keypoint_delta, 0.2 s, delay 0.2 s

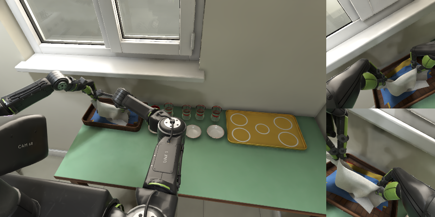R -241 734 727, -24 97 5, 16 -1 99, 0, tips 14 39 126, 23 50 126, 8 50 126, -10 43 56, -22 42 51. L -375 669 749, 22 98 -2, -22 3 -97, 0, tips 14 -40 126, 26 -46 124, 6 -51 127, -10 -43 56, -22 -42 51. Base. Camera 819, -3 71 70, 100 5 0

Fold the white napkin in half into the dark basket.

R506462490506502503505501503t504531486i496487494m496485491r500500500l500500500 L489497494502501503502500503t504468486i493511495m498516491r500500500l500500500 B500500500
